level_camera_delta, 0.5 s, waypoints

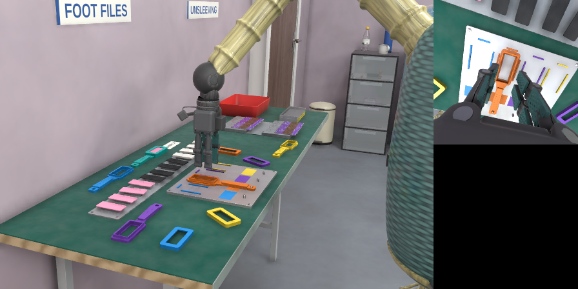R -18 425 1252, -1 100 0, 36 0 93, 37. Camera 503, 1 29 96, 100 -3 0

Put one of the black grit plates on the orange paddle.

R368516551500501501500
